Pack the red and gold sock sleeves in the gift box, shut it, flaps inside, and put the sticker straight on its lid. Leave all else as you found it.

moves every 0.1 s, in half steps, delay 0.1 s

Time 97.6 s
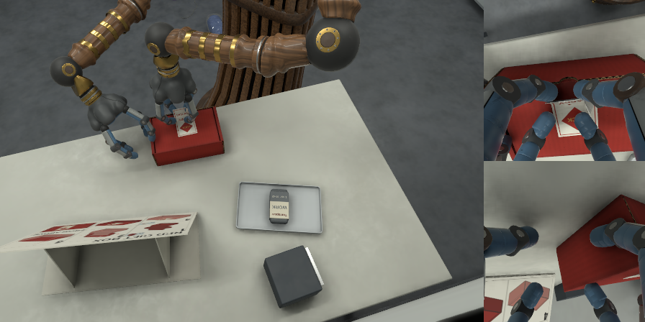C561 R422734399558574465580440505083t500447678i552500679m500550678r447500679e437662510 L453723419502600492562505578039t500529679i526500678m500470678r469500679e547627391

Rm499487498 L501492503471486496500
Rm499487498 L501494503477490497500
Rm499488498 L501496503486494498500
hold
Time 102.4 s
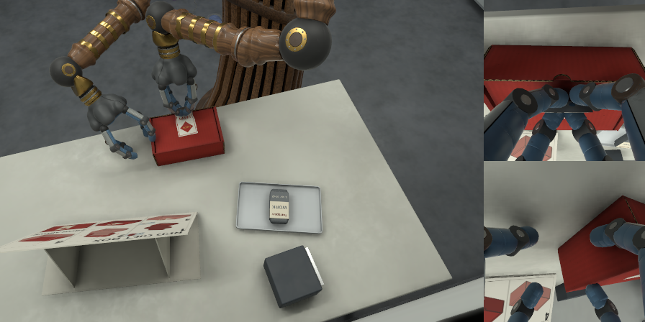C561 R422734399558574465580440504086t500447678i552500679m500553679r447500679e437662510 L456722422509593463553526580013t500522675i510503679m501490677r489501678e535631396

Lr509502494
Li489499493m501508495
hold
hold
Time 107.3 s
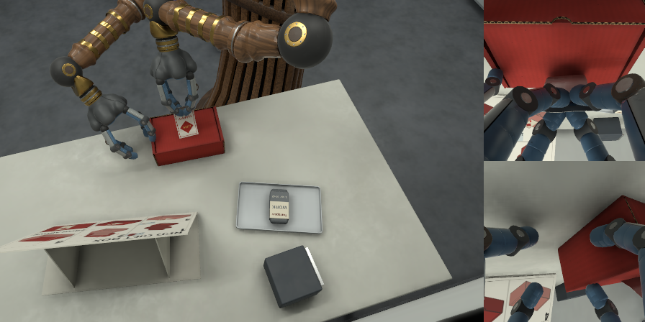C561 R422734399558574465580440504085t500447678i552500679m500552679r447500679e437662510 L458709412512586450555536576012t500522675i509505677m501491675r490503677e534625391

L500482485496500498500
L498480486496500498500
L496480485496502498500
L493484486
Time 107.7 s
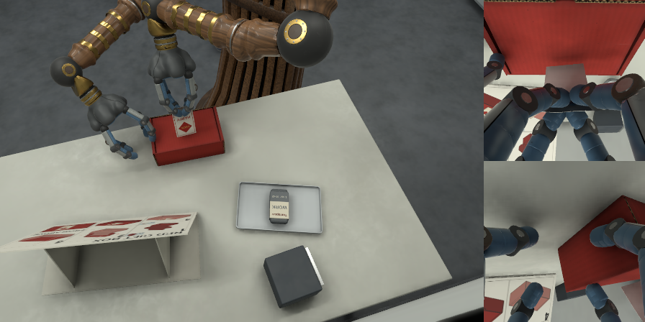C561 R422734399558574465580440504085t500447678i552500679m500552679r447500679e437662510 L458705408512584448555538574012t500522675i509505677m501491675r490503677e533622389

L487490485
L484494486
L485496489
L492498494500502500500r507500496
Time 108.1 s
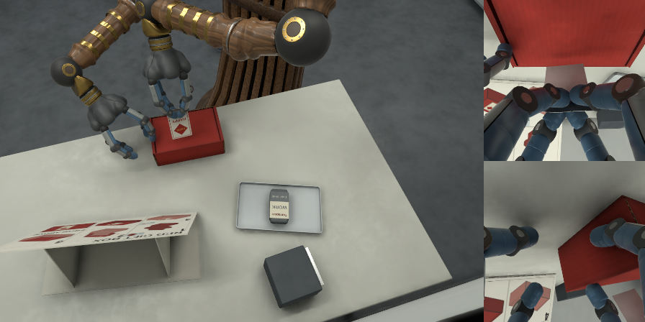C561 R422734399558574465580440504085t500447678i552500679m500552679r447500679e437662510 L455703405513584447556538574012t500522675i509505677m501491675r490503677e532620388

L496500498
Lm502505497
hold
hold
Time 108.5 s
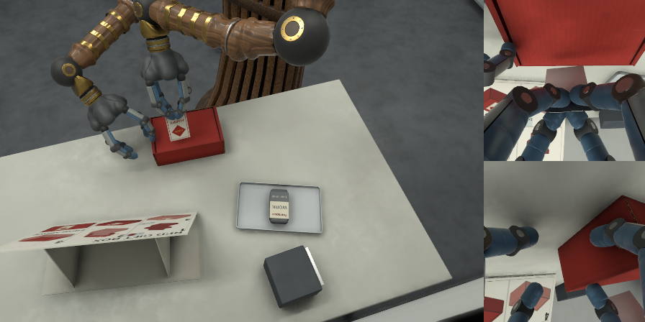C561 R422734399558574465580440504085t500447678i552500679m500552679r447500679e437662510 L454703404512584447556538573012t500522675i509505677m501491675r490504677e531620388

hold
hold
hold
hold
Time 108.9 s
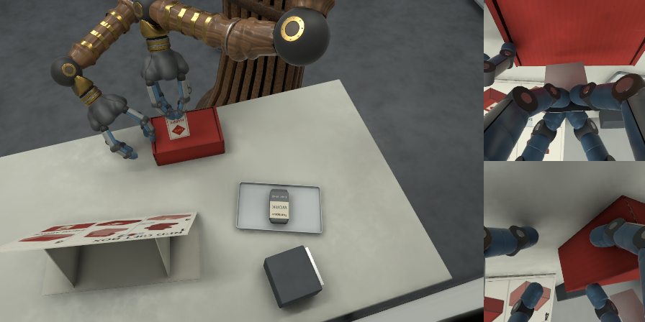C561 R422734399558574465580440504085t500447678i552500679m500552679r447500679e437662510 L454703404512584447556538573012t500522675i509505677m501491675r490504677e531620388

hold
hold
hold
hold
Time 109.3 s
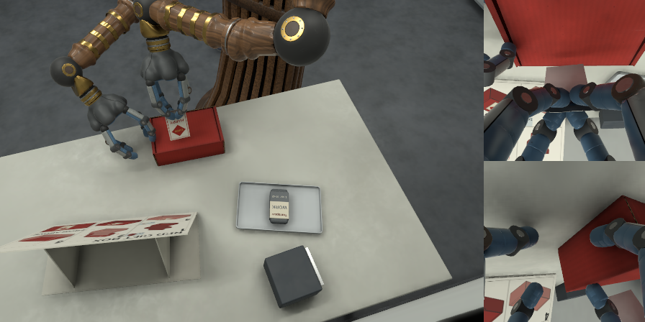C561 R422734399558574465580440504085t500447678i552500679m500552679r447500679e437662510 L454703404512584447556538573012t500522675i509505677m501491675r490504677e531620388

hold
hold
hold
hold
Lm502504497
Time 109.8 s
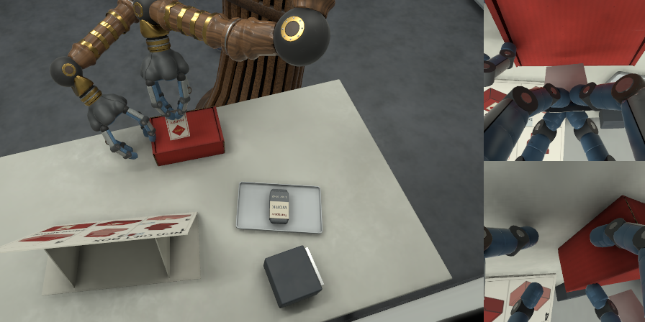C561 R422734399558574465580440504085t500447678i552500679m500552679r447500679e437662510 L454703404512584447556538573012t500522675i509505677m501491675r490504677e531620388

hold
Rm501491500
Li490496495r506500496
hold
